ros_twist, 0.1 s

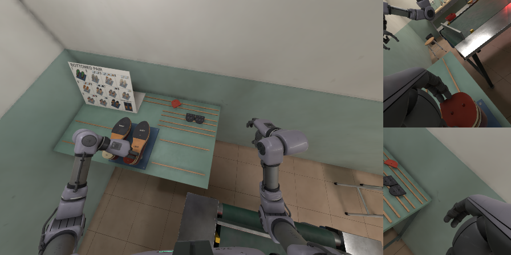R 430 -310 1057, 0 0 -100, 100 0 0, 71, tips 15 4 125, 24 89 125, 5 89 125, -11 40 66, -27 38 59. L 368 334 954, 1 -1 -100, 23 97 0, 50, tips 14 -17 124, 23 -80 125, 5 -83 125, -12 -43 55, -28 -40 50. Base. Camera 218 -2 1652, 39 -2 -92, -4 -100 0

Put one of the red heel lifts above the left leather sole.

right_twist: {linear: {x: 0.000, y: 0.000, z: 0.000}, angular: {x: 0.00, y: 0.00, z: 0.00}}
right_gripper: {position: 0.070}
right_thumb: {thumb_x: 0.000, thumb_y: 0.000, thumb_z: 0.000}
right_index: {index_x: 0.000, index_y: 0.000, index_z: 0.000}
right_middle: {middle_x: 0.000, middle_y: 0.000, middle_z: 0.000}
right_ring: {ring_x: 0.000, ring_y: 0.000, ring_z: 0.000}
right_little: {little_x: 0.000, little_y: 0.000, little_z: 0.000}
left_twist: {linear: {x: 0.000, y: 0.000, z: 0.000}, angular: {x: 0.00, y: 0.00, z: 0.00}}
left_gripper: {position: 0.035}
left_thumb: {thumb_x: 0.000, thumb_y: 0.090, thumb_z: 0.010}
left_index: {index_x: 0.008, index_y: -0.054, index_z: 0.003}
left_middle: {middle_x: 0.000, middle_y: -0.040, middle_z: 0.000}
left_ring: {ring_x: 0.000, ring_y: 0.010, ring_z: 0.030}
left_little: {little_x: -0.004, little_y: 0.003, little_z: 0.035}
cmd_vel: {linear: {x: 0.000, y: 0.000}, angular: {z: 0.00}}
